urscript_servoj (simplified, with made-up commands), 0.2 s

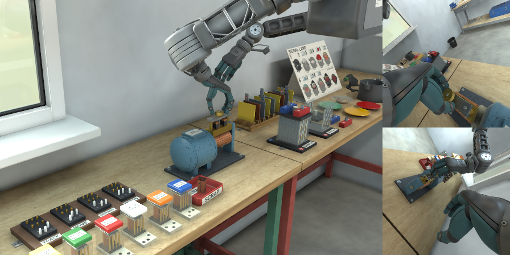R joints 51 46 -76 93 92 -39 -77, 533 -112 247, 39 10 -92, -17 98 4, 46, tips 15 16 125, 21 77 125, 4 78 125, -12 78 122. L joints 48 36 -78 89 95 -65 -80, 405 79 191, -1 -1 -100, 51 86 -1, 38, tips 15 -21 124, 21 -74 125, 4 -74 125, -13 -73 122. Torso joints 615. Base. Camera -537 1266 707, 63 -69 -36, -74 -68 2
right: servoj([0.8898, 0.8043, -1.3199, 1.6264, 1.6063, -0.6822, -1.3467])
right: rq_move(132)
right: set_thumb([0.015, 0.016, 0.125])
right: set_index([0.021, 0.077, 0.125])
right: set_middle([0.004, 0.078, 0.125])
right: set_ring([-0.012, 0.078, 0.122])
left: servoj([0.8303, 0.6369, -1.3534, 1.5583, 1.6495, -1.1418, -1.4019])
left: rq_move(154)
left: set_thumb([0.015, -0.021, 0.124])
left: set_index([0.021, -0.074, 0.125])
left: set_middle([0.004, -0.074, 0.125])
left: set_ring([-0.013, -0.073, 0.122])
set_torso([0.615])
set_base([0.000, 0.000, 0.0000])

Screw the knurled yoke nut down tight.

right: servoj([0.8908, 0.8050, -1.3204, 1.6278, 1.6047, -0.6828, -1.3446])
right: rq_move(131)
right: set_thumb([0.015, 0.016, 0.124])
right: set_ring([-0.012, 0.079, 0.122])
left: servoj([0.7440, 0.7594, -1.3259, 1.7357, 1.4468, -0.8591, -0.9014])
left: rq_move(155)
left: set_thumb([0.016, -0.020, 0.124])
left: set_index([0.021, -0.073, 0.125])
left: set_middle([0.003, -0.074, 0.125])
set_base([0.000, 0.000, 0.0001])
